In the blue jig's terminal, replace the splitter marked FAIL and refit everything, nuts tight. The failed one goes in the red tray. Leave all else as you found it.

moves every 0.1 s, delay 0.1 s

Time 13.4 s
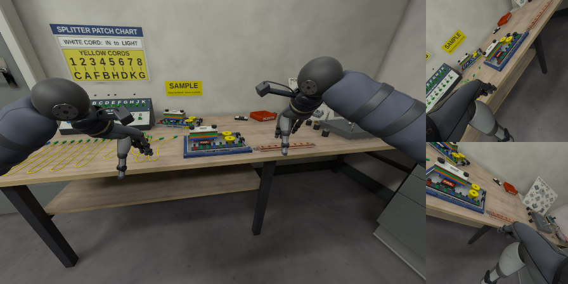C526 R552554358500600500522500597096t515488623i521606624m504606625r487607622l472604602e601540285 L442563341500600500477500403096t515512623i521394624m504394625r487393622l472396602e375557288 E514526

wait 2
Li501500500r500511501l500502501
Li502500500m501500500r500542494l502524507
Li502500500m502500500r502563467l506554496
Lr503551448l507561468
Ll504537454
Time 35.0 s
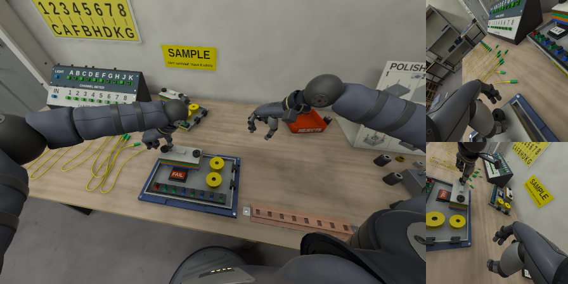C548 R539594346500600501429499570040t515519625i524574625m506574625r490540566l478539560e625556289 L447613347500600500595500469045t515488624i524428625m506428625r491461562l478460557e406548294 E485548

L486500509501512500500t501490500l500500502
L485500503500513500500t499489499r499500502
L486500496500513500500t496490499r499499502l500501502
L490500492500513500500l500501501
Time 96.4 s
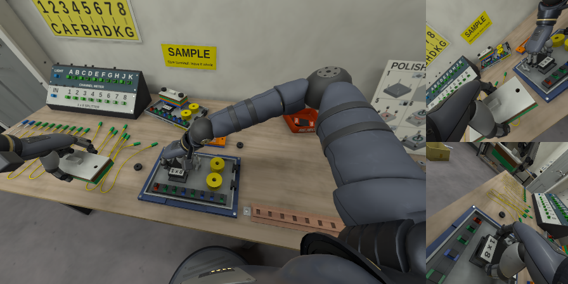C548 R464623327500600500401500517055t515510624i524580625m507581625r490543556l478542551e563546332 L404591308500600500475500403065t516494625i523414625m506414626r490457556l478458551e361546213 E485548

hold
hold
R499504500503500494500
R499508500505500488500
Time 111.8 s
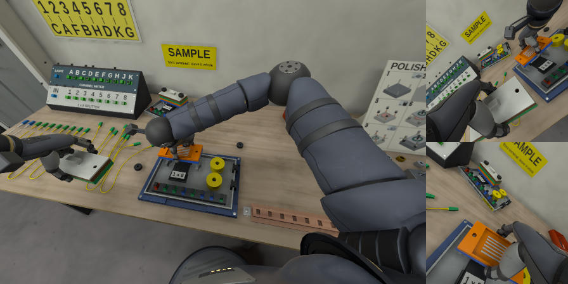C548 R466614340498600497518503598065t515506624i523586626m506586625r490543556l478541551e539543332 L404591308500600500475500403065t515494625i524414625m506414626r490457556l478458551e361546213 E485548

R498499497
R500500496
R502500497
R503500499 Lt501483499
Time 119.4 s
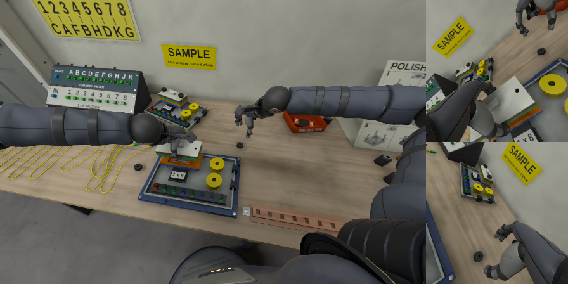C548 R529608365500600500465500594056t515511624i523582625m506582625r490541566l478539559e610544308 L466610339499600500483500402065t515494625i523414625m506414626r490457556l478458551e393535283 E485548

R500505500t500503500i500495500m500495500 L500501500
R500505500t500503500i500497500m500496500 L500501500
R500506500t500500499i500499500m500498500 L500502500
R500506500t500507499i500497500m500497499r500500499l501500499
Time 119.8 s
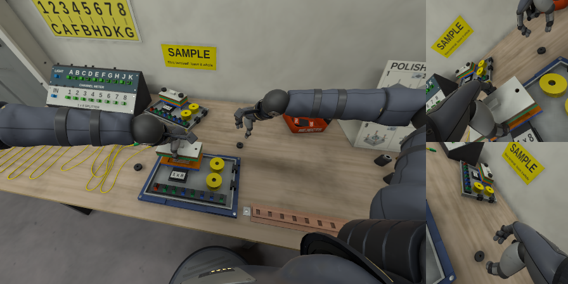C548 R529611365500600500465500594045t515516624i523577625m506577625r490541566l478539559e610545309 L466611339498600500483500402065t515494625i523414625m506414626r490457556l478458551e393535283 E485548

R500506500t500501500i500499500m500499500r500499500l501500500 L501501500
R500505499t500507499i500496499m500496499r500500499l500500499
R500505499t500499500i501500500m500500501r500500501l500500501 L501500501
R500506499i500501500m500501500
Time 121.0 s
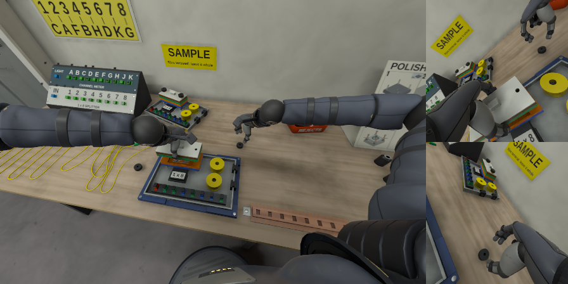C548 R529618365500600500465500594043t515518624i524576625m506576625r490541566l479539560e609547310 L466612339498600500483500402065t516494625i523414625m506414626r490457556l478458551e393535283 E485548

R500505499 L500500498
R500506499
R500506500 L501499499
R500505500
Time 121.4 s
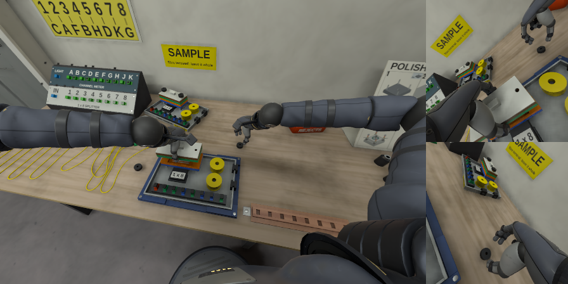C548 R529621365500600500465500594043t515518624i524576625m506576625r490541566l479539560e608548310 L466612339498600500483500402065t516494625i523414625m506414626r490457556l478458551e393536283 E485548

R500505500 L502500500
R500506500
R500506500
R500505500 Lt500483499i500508500
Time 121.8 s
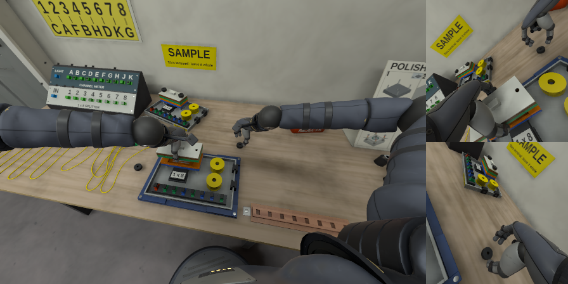C548 R529623365500600500465500594043t515518624i524576625m506576625r490541566l479539560e608549311 L467612339498600500483500402065t516494625i523414625m506414626r490457556l478458551e393536283 E485548

R500505500 L500500501
R500505499
hold
hold
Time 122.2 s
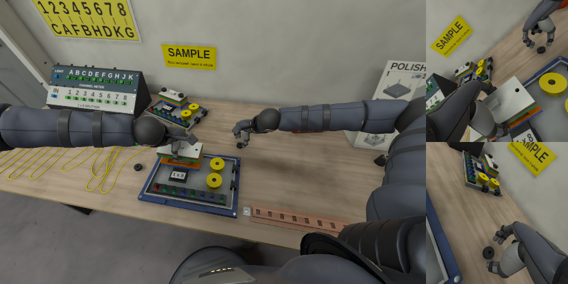C548 R529625365500600500465500594043t515518624i524576625m506576625r490541566l479539560e608550311 L467612339498600500483500402065t516494625i524414625m506414626r490457556l478458551e393536283 E485548

hold
L499501500
L499503500
L500504500
L500505499
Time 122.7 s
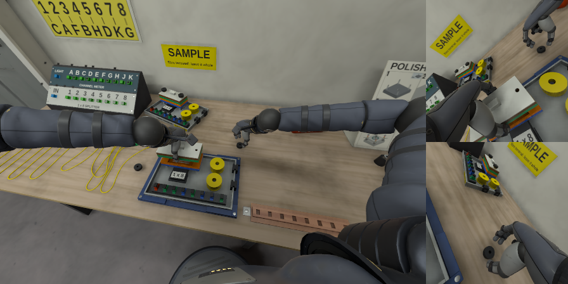C548 R529625365500600500465500594043t515518624i524576625m506576625r490541566l479539560e608550311 L466613339498600500483500402065t516494625i524414625m506414626r490457556l478458551e393537284 E485548

L500505499
L500505500
R500500500 L500505500
L500505500
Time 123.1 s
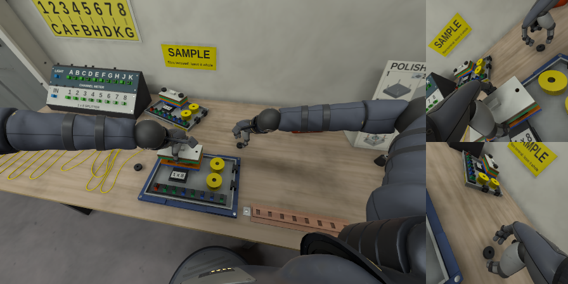C548 R529625365500600500465500594043t515518624i524576625m506576625r490541566l479539560e608550311 L467615339498600500483500402065t516494625i524414625m506414626r490457556l478458551e393538284 E485548

L500505500t499483499
L500505500
L500505500
L500504500
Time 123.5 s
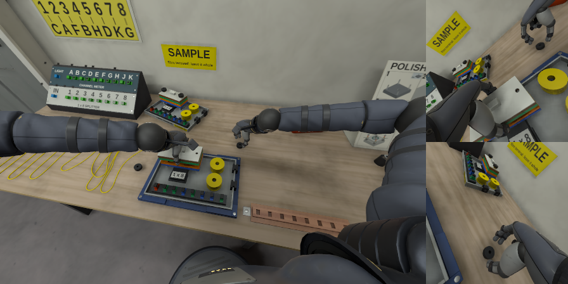C548 R529625365500600500465500594043t515518624i524576625m506576625r490541566l479539560e608550311 L467618339498600500483500402065t515494625i524414625m506414626r490457556l478458551e393540285 E485548

L500505500
L500505500e501500501
L500505500
hold
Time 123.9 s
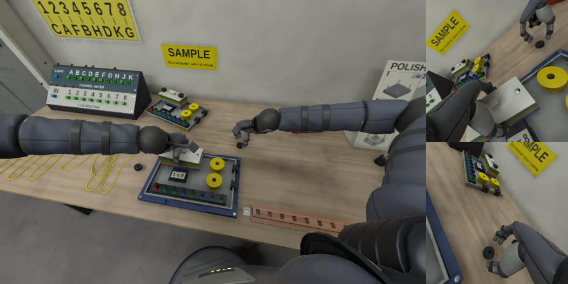C548 R529625365500600500465500594043t515518624i524576625m506576625r490541566l479539560e608550311 L467620339498600500483500402065t515494624i524414625m506414626r490457556l478458551e394541285 E485548

hold
hold
L500500499t500492500i500504500m500504500
L500501500t500501500i500499500m500499500
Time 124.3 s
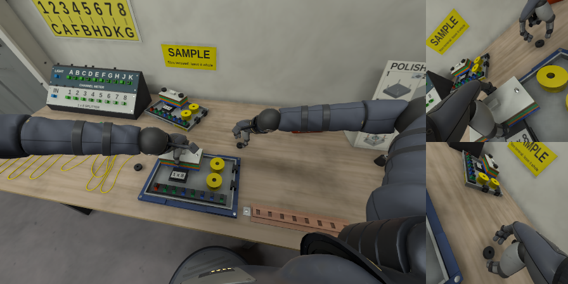C548 R529625365500600500465500594043t515518624i524576625m506576625r490541566l479539560e608550311 L467621339498600500483500402065t515494624i524414625m506414626r490457556l478458551e394541285 E485548

Lt500502500i500498500m500498500
Lt500502500i500497500m500497500
Lt500503500i500496500m500496500
Lt500508500i500491500m500491500r500502502l500501502
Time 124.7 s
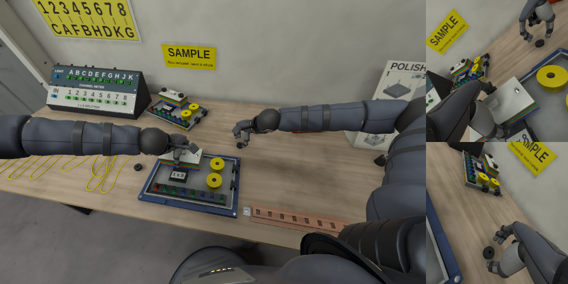C548 R529625365500600500465500594043t515518624i524576625m506576625r490541566l479539560e608550311 L467621339498600500483500402072t515497624i524410625m506410626r490457556l478458551e394541285 E485548

Lt500506500i500493500r500501504l500501503
Lm500495499r500503504l501502506
R500501500t500505500i500496500m500496500 L500499499r500501506l501501504
R500506500 L500493499r500500504
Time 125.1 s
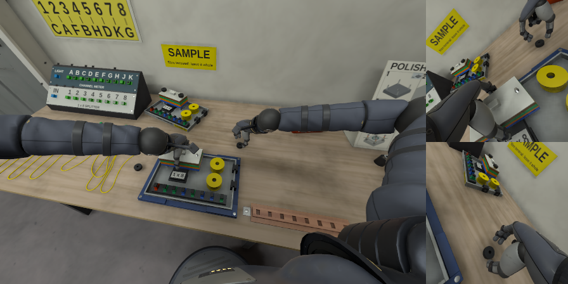C548 R529625365500600500465500594041t515519624i524575625m506575625r490541566l479539560e608550311 L467621339498600500483500402085t515503624i524404625m506403625r490460561l478460556e394541285 E485548

R500512500t500505500i500496500m500495500 L500486500r500500504l500500502
R500514500t500504500i500496500m500495500 L500481500
R500513499t500504500i500496500 L497478500r500500502l500500502
R500508500t500504500i500496500m500495500 L486475498500503500500e486484484
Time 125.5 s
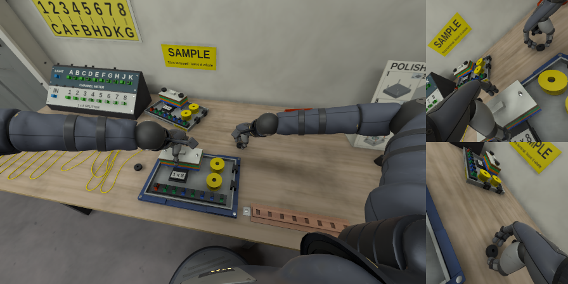C548 R529631365500600500465500594029t515525624i524569625m506569625r490541566l479539560e607552312 L466613339498600500483500401085t515503624i524404625m506403625r490460565l478460558e393537283 E485548

R500504500t500504500i500496500m500496500e498499501 L471476497500506499500r500500501e476483473
Rt500505500i500496500m500496500 L457484496500508499500
Rt500502499i500499500m500499500 L449493495500509499500l501501501
Rt500508498i499498499m500498499r500500498l500500499 L445499494499508500500
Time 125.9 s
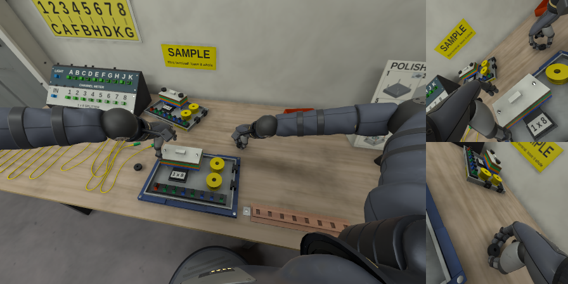C548 R529632365500600500465500594025t515527625i524567626m506566626r490541566l479539560e606552313 L449606337499600501472500404085t515503624i524404625m506403625r490460566l478460559e380533269 E485548

R500501500t501513496i499495498m500495497r500500497l501500497 L446500495499507500500e472504460
Rt501514496i499494498m500494497 L448500495500507500500e477504462
Ri499493499m500493498r500500497l501501497 L452500495500507500500e481505465
Rm500494498r500500497l501500497 L462500496500505500500
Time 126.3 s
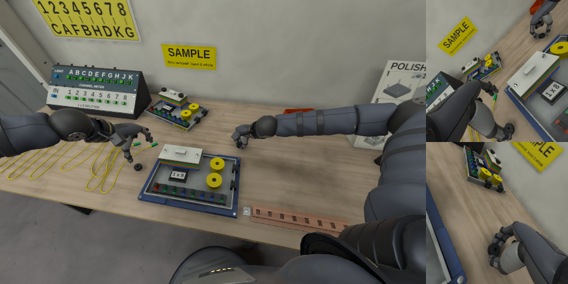C548 R529632365500600500465500594023t515529624i524567625m506566625r490540563l479539557e606552313 L427606335500600500462500407085t515503624i524404625m506403625r490460566l479461559e369535252 E485548

Rr500500497 L474500498500504500500
Rr500500497l500500498 L488500500
L497500500
Ri499493498r500501497l500500498
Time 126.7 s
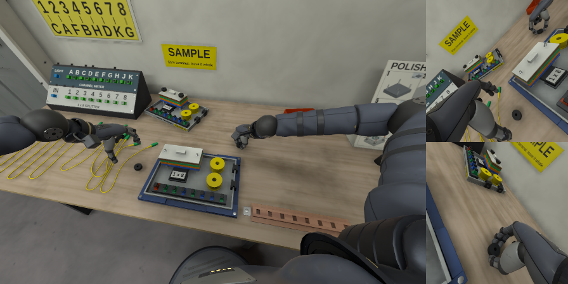C548 R529632365500600500465500594023t515529624i524567626m506566625r490540560l479539554e606552313 L420606334500600500459500409085t515503624i524404625m506403625r490460566l479461559e367537247 E485548

hold
R500499500l500501498 L500501500t500496500i500504500m500505500
R500491500r499501498 L500505500t500488500i500512500m500512500
R500480500 L500510500i500512500m500512500
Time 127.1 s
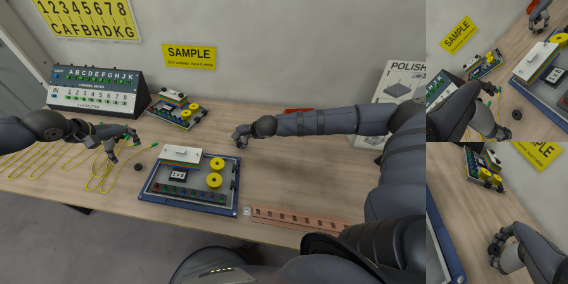C548 R529630365500600500465500594023t515528624i524567625m506566625r490541557l479540552e607551312 L420607334500600500459500409075t515499625i524409625m506408625r490460566l479461559e367537247 E485548

R499467499 L500512500t500489500i500512500m500512500
R496458498r500502499l500501499 L500513500t500489500i500510500m500511500
R490454494e501479497 L500513500t500491500i500505500m500505500
R482456489 L500512499t500497500i500504500m500505500
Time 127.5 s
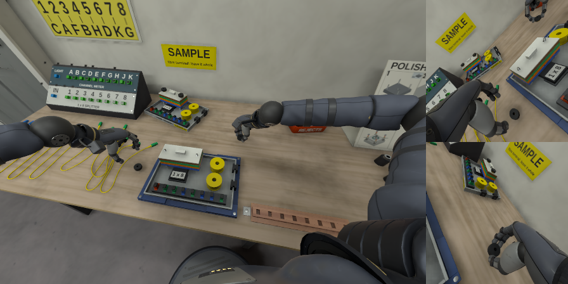C548 R527614363500600500465500594023t515528624i524567625m506566625r490543556l478541551e608545310 L420612334500600500459500409048t515485625i524422625m506422625r490460566l479461559e367539249 E485548

R470470482 L500513499t500498500
R459486476 L500513500t500498500i500503500
R454496474e466491525 L499513500t500498500i500501500
R453499474e462489525 L499512500t500496500i500503500m500502500
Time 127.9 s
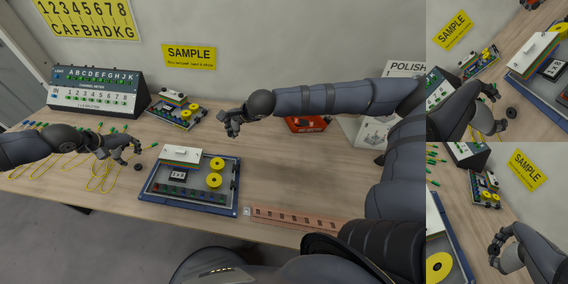C548 R511605354500600500465500594023t515528624i524567625m506566625r490543556l478541551e598540318 L420618334500600500459500409043t515482625i524425625m506424625r490460566l479461559e367542250 E485548

R454500473e457491524 L500512500t500500499i500499500m501500500
R455500473e455494522 L500512500t500501500i500499500m500499500
R456501474e453497520 L500512500m500499500
R459502476e455498516 L500511500
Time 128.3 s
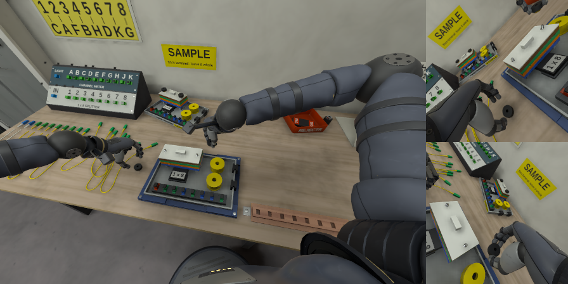C548 R491605342500600500465500594023t515528624i524567625m506566625r490543556l478541551e578537327 L420623334500600500459500409043t515482624i524424625m506424625r490460566l479461559e367544251 E485548

R471506482e464500510 L500507500
R483509489
R493506495
R499502499
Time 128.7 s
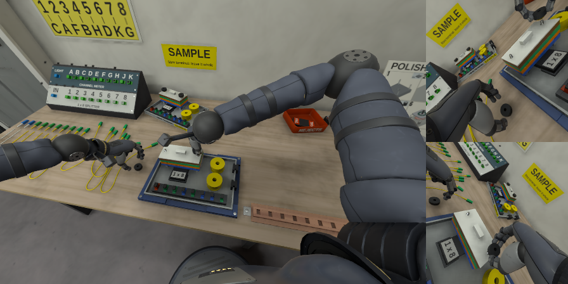C548 R482608336500600500465500594023t515528624i524567625m506566625r490543556l478541551e567537330 L420625334500600500459500409044t515483625i524424625m506424625r490460566l479461559e368545252 E485548

hold
hold
R500500500
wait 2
R501501500
R502503499
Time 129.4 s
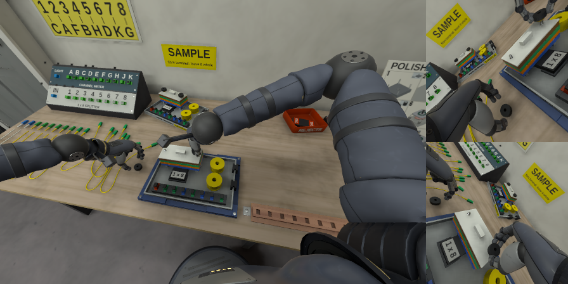C548 R482608336500600500465500594023t515528624i524567625m506566625r490543556l478541551e567537330 L420625334500600500459500409044t515483625i524424625m506424625r490460566l479461559e367545252 E485548

R502504499
R501505500
hold
hold
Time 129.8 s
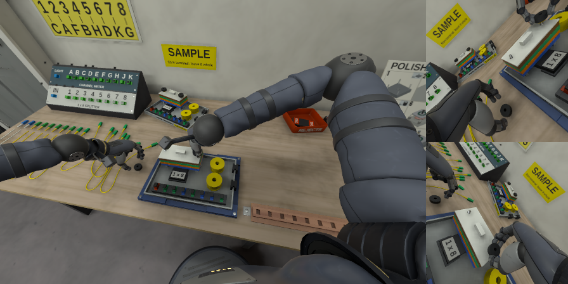C548 R483610336500600500465500594023t515528624i524567625m506566625r490543556l478541551e568539330 L420625334500600500459500409044t515483625i524424625m506424625r490460566l479461559e367545252 E485548

hold
R500503500
R500505500500504500500
R500504500500523500500
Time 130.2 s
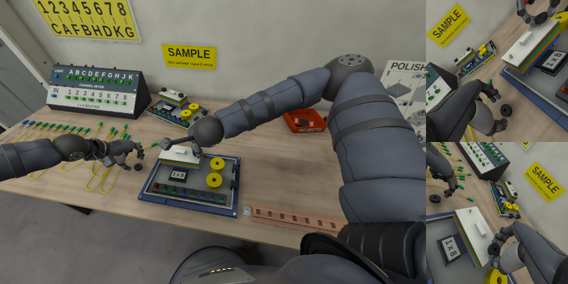C548 R483611336500600500467500595023t515528624i524567625m506565625r490543556l478541551e567539331 L420625334500600500459500409044t515483625i524424625m506424625r490460566l479461559e367545252 E485548

R499502500500544500500e458504507
R498502500500553500500
R498502500500555499500e449501501
R499502500499555499500e454498498
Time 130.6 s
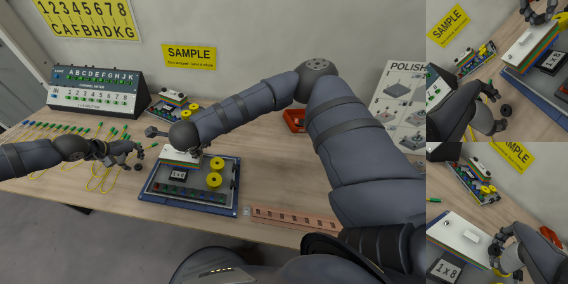C548 R482611337500600500538500592023t514528624i523566625m506565624r490543556l478541551e548541332 L420625334500600500459500409044t515483625i524424625m506424625r490460566l479461559e368545252 E485548

R500502500500551499500e460494495
R500502500500532500500
R500501500500512500500
Rt503513497l500501500
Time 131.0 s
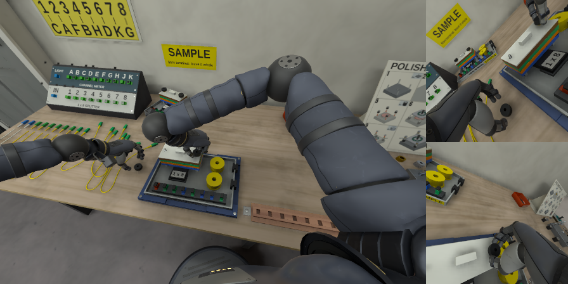C548 R482611337500600501577500563023t514528624i523566625m506565624r490543556l478541551e538540331 L420625334500600500459500409044t515483625i524424625m506424625r490460566l479461559e368545252 E485548

hold
R500502500t502511498i500495499m500496499
Rt500504499i500498499m500498499l500499500 L500500500
R501502501t499499500i500501500m500501500
R502502502t499498500i499502500m500502500
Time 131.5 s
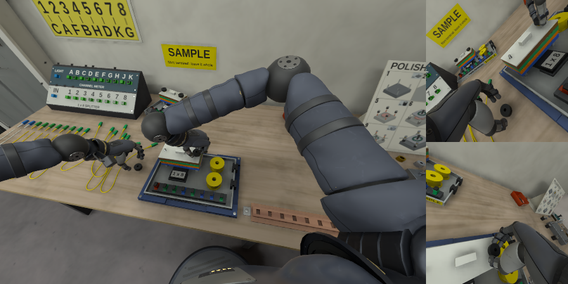C548 R482611337500600501577500563024t515527624i524567625m506565624r490544556l478542551e538540331 L420625334500600500459500409044t515483625i524424625m506424625r490460566l479461559e368545252 E485548

R503502503t500497500i500504500m500504500
R505501503t500497500i500504500m500504500
R506500505m500503500e505496500
R503500509500497500500
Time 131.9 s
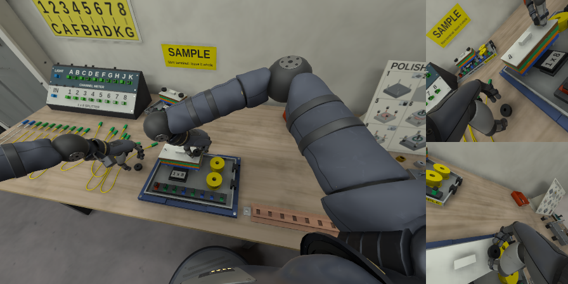C548 R484611338500600500577500563034t514521624i524571625m506569624r490544556l478541551e539539331 L420625334500600500459500409044t515483625i524424625m506424625r490460566l479461559e368545252 E485548

R499501514500495500500t501503499
R500501516500494500500t502506499
R505501516500493500500t502508499
R510500513501492500500t500510499
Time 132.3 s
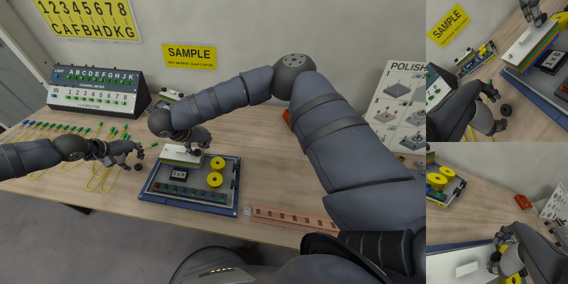C548 R484612343500600500572500569039t516516624i524571625m506570624r490544556l478541551e542539332 L420625334500600500459500409044t515483625i524424625m506424625r490460566l479461559e368545252 E485548

R514500509501493500500t498510498
R514500502500493499500t496508498
R513500496500492499500t495505499
R509500492500492500500t496501500
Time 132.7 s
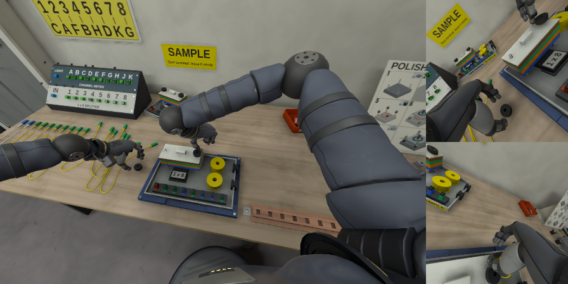C548 R489612346500600500565500576028t516527623i524571625m506570624r490544556l478541551e548537332 L420625334500600500459500409044t515483625i524424625m506424625r490460566l479461559e367544252 E485548

R504500489500493500500t497499501
R499499488500493500500t500495501m500501500r500499501l501500501
R494500487500493500500t500493501e496495499
R489500489500493500500t501492501r500499501
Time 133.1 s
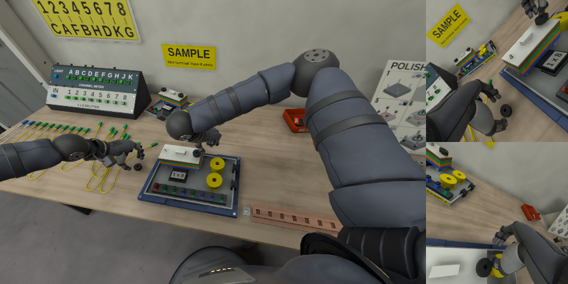C548 R490612341500600500556500583027t513528623i524571625m506571624r490543556l478541551e550536331 L420625334500600500459500409044t515483625i524424625m506424625r490460566l479461559e367544252 E485548

R485500493500493500500t502492501
R483500499500493501500t504493502
R483500505500493501500t507495501
R487500510500493500500t508499501
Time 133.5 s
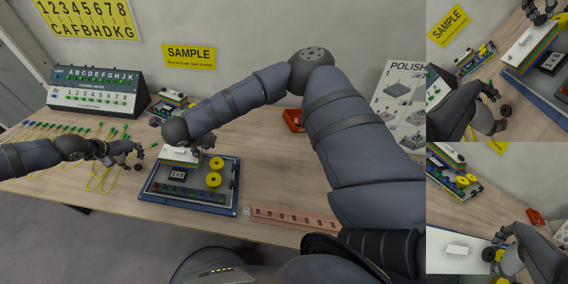C548 R484612339500600500546500589038t510518624i524571625m506571624r490542557l478541551e546536332 L420625334500600500459500409044t515483625i524424625m506424625r490460566l479461559e367545252 E485548

R491500514501493500500t507503500
R496500516501493500500t505507500
R502500516500494500500t502508500
R507500514500494500500t500509499
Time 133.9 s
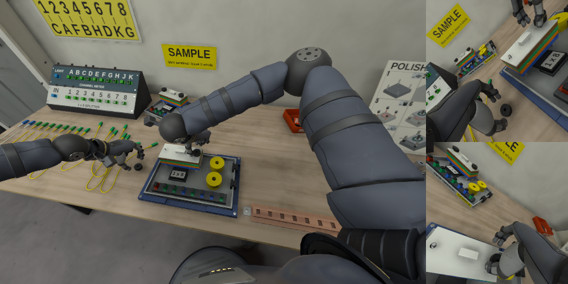C548 R481612344500600500536500593040t518516625i524571625m506571624r490542557l478541551e548536331 L420625334500600500459500409044t515483625i524424625m506424625r490460566l479461559e368545252 E485548

R511500511500493500500t498508499
R512500505500493500500t496506499
R513501498500493500500t494503499e515494498
R511501493500492500500t494500500e514495498
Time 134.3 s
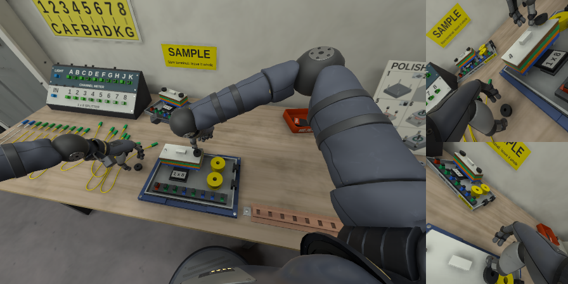C548 R485612347500600500527500596030t518526624i524571625m506571624r490542557l478541551e554535331 L420625334500600500459500409044t515483625i524424625m506424625r490460566l479461559e368545252 E485548

R507500489500492500500t496498500
R501500486500493500500t497496501
R496500485500493500500t498493501
R491500487500493500500t500492501
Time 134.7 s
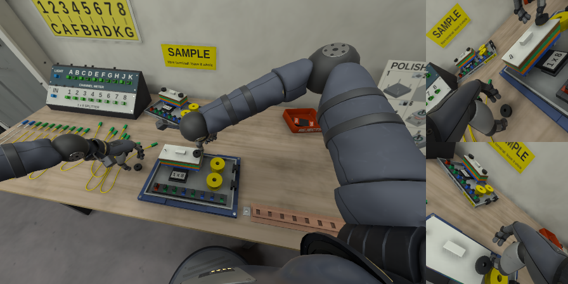C548 R487612343500600500516500599027t512529623i524571625m506571624r490542557l478541551e557534331 L420625334500600500459500409044t515483625i524424625m506424625r490460566l479461559e367544252 E485548

R487500491500493500500t501492501
R484500496500493500500t504494501
R482500501501493500500t507497501
R484500507501493501500t508501501
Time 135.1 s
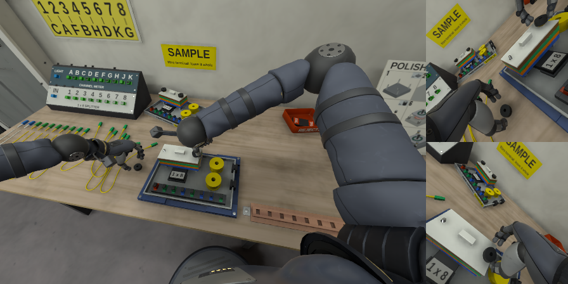C548 R482612340500600500504500600039t509517624i524571625m506571624r490542557l478541551e554535331 L420625334500600500459500409044t515483625i524424625m506424625r490460566l479461559e367545252 E485548

R488500512500494501500t508505500
R494500516500494500500t505507500e503499500
R499500517500493500500t502509499e506497499
R505500515501493500500t499510499
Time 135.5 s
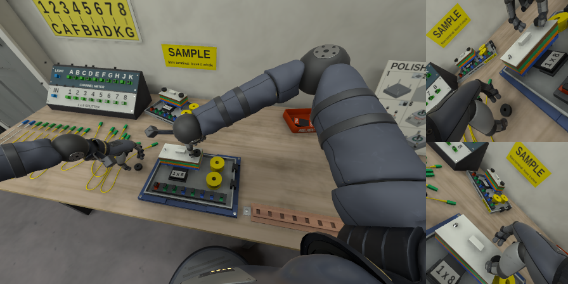C548 R478612344500600500494500600040t519517625i524571625m506571624r490542557l478541551e555534331 L420625334500600500459500409044t515483625i524424625m506424625r490460566l479461559e368545252 E485548

R509500511501493500500t497507499
R511500506500493500500t495504499
R513500501500493500500t494501500
R512500494500493500500t494498500
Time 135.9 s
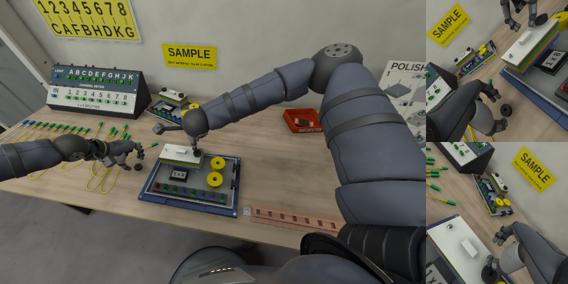C548 R481612348500600500483500599028t518528623i524571625m506571624r490542557l478541551e562534330 L420625334500600500459500409044t515483625i524424625m506424625r490460566l479461559e368545252 E485548

R509500489500493500500t496496501
R504500486500493500500t498495501
R499501485500493500500t500493501
R493500486500493500500t501492501
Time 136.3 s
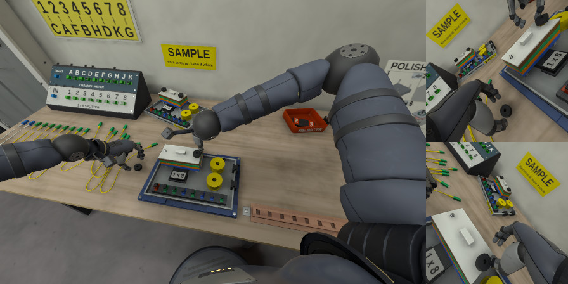C548 R484612343500600500473500596028t511528623i524571625m506571624r490542557l478541551e566534330 L420625334500600500459500409044t515483625i524424625m506424625r490460566l479461559e367545252 E485548

R489500487500493500500t503492501
R492500487t506495501
R498500488500496501500t507499501e500497499
R501500493500480500500t505502500r500500501l500500501e516495495
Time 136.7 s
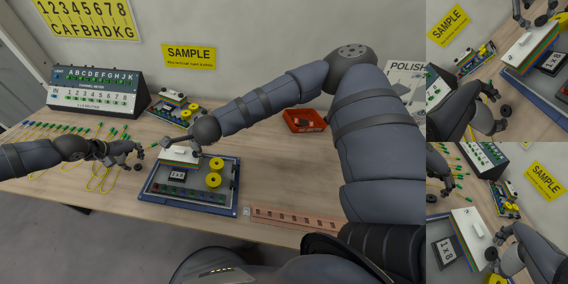C548 R482612338500600500465500594038t513518624i524571625m506571624r490542557l478541551e565534330 L420625334500600500459500409044t515483625i524424625m506424625r490460566l479461559e368545252 E485548

R502500498500462500500t501503500r500499502e533498492
R501499501500470501500i500501501m500501501r500498506l501498505
R501499501500488501500l500499504
Ri500501500r500500504
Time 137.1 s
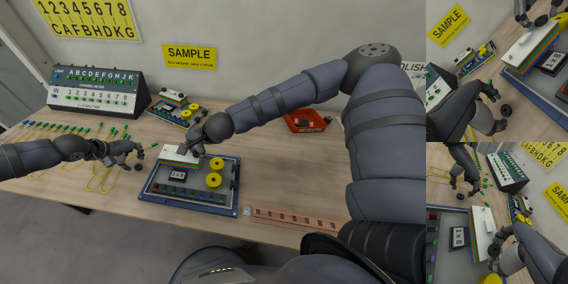C548 R482612336499600500432499573036t515521624i524572626m506572625r490541561l479540555e574534328 L420625334500600500459500409044t515483625i524424625m506424625r490460566l479461559e367545252 E485548

Rr500500503l500500502
Rt500503500i500495500m500496500r500500503l501499504
Rt500505500i500495500m500495500
Rt500505500i500495500m500495500
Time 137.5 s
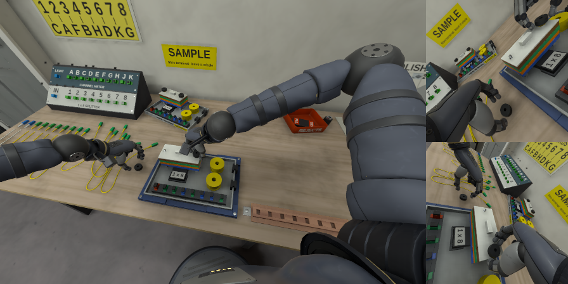C548 R482612336499600500432499573032t515523624i524570626m506570625r490541565l479539559e574533328 L420625334500600500459500409044t515483625i524424625m506424625r490460566l479461559e368545252 E485548

Rt500505500i500494500m500495500
Rt500504500m500495500
Rt500499500i500499500m500495500
Rt500503499i500497499m500499499
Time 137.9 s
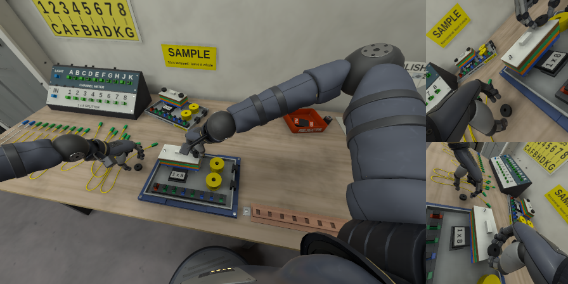C548 R482612337499600500432499573025t515525625i524566626m506564626r490541566l479539560e574533328 L420625334500600500459500409044t515483625i524424625m506424625r490460566l479461559e368545252 E485548

Rt500509498i499494498m500497498r500500499l500501498
Rt501513497i499493498m500496498r500500497l501500497
Rl501500497
Rr500500497l501500497
Rr500500497
